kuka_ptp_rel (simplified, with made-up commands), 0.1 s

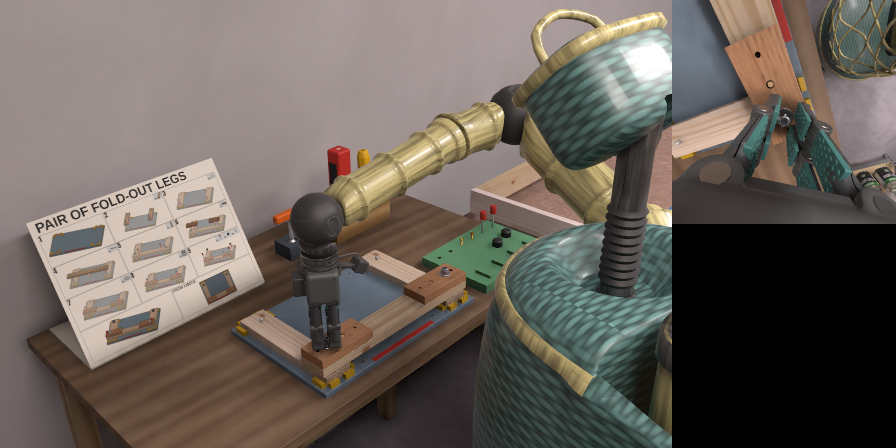R joints 106 16 84 117 103 82 -145, 517 146 96, 1 0 -100, -90 43 -1, 19. Torso joints 504. Camera -418 644 862, 77 -44 -46, -52 -85 -5

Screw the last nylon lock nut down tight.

PTP_REL {A1 0.55, A2 -0.06, A3 -0.61, A4 -0.03, A5 0.36, A6 -0.60, A7 10.79}
GRIP(0.2)
